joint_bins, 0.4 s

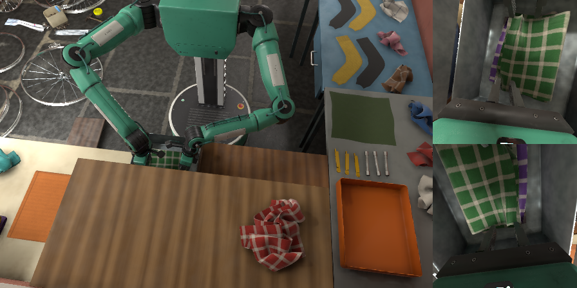R joints 101 27 -125 86 -78 61 -36, 655 -168 53, 2 0 -100, 100 -1 2, 40. L joints 70 22 -81 89 61 -68 -25, 666 -10 55, 31 -28 -91, -95 0 -33, 20. Torso joints 575. Base. Camera 1160 219 1277, -46 -7 -88, -13 99 -1

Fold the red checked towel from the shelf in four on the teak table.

128 126 130 120 131 132 122 92 131 128 127 126 131 129 127 46 130 128 128 128
